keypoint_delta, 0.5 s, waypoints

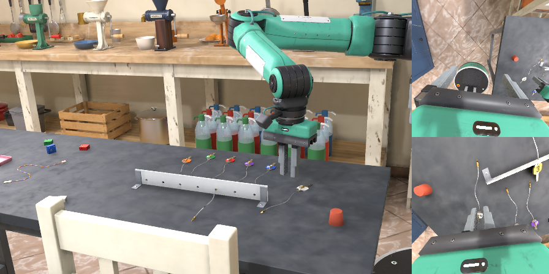R 166 442 1005, -1 100 1, -81 -2 59, 16. L 406 264 775, 0 100 0, -86 0 52, 110. Camera 506, -2 33 94, 100 6 0

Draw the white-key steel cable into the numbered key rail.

R506555503504499500503500499 L500500500
